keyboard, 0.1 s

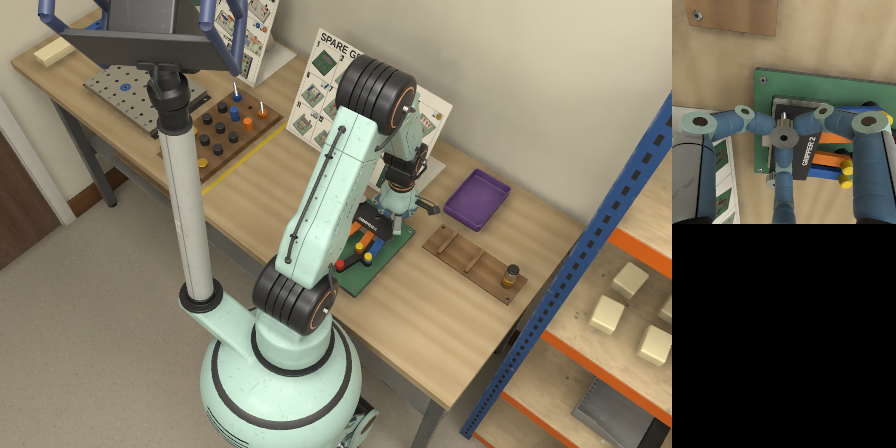R 151 1259 844, 0 100 0, -90 0 -44, 20, tips 0 -18 131, 16 9 130, -15 9 131. Base. Camera 1322, 0 83 55, 100 0 0

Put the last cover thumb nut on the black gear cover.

> f1 s1 x14
